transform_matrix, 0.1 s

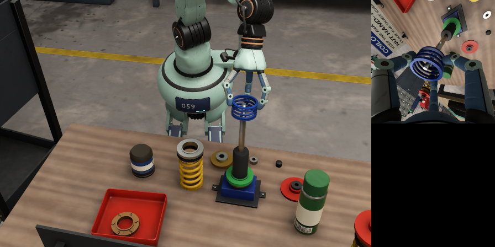R 470 191 371, 44 -7 -90, -31 92 -23, 64, tips 0 -46 146, 26 15 144, -38 24 147. Base. Camera 1410 129 1097, -75 -9 -65, -8 100 -4
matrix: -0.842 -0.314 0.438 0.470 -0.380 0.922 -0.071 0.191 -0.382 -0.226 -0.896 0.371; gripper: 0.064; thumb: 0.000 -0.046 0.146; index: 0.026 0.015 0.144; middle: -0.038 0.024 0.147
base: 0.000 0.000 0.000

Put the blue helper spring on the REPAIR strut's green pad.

matrix: -0.842 -0.314 0.439 0.468 -0.380 0.922 -0.070 0.190 -0.383 -0.226 -0.896 0.321; gripper: 0.049; thumb: 0.000 -0.035 0.145; index: 0.025 0.015 0.144; middle: -0.029 0.010 0.144
